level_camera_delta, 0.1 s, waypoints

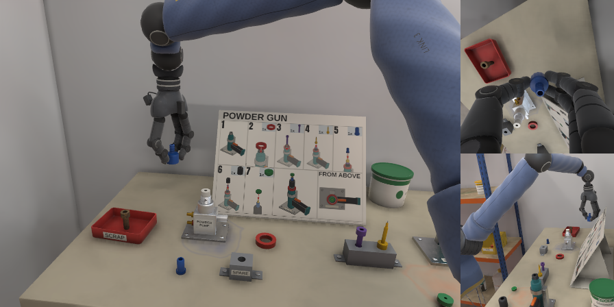R -157 309 824, -1 100 1, 56 0 83, 24, tips 0 -23 176, 15 23 178, -15 25 178. Base. Camera 468, 1 35 94, 100 -3 0

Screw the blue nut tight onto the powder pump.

R521496481500497499485t500528487i500479492m500475491 B500500500
